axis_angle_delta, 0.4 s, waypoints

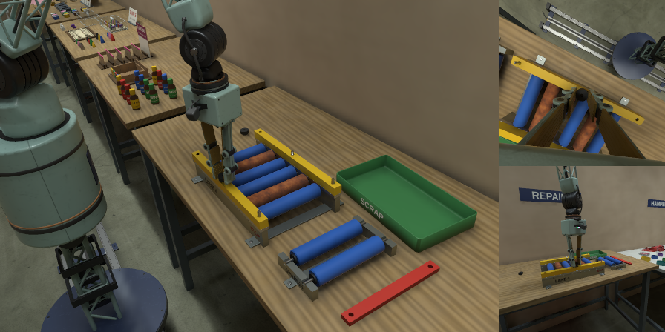R 421 -430 113, 0 0 -100, -32 95 0, 30. Base. Camera 71 -1301 715, 37 76 -54, 86 -49 -10

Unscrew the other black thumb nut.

position: 0.0 0.0 0.1; rotation: 0.00 0.00 1.00 37.1; gripper: 0.1
base: 0.0 0.0 0.0
